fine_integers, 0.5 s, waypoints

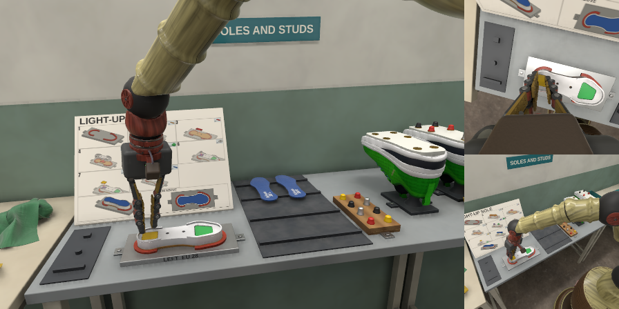R 631 242 872, 19 7 -98, -3 -100 -8, 15. Base. Camera 4 331 1202, 86 -42 -30, -45 -89 -4
63095,24191,87209,-30531,586,-2835,1489,0,0,0

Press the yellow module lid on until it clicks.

63449,24313,87411,-29536,-3792,-6097,21,-2,-7,0
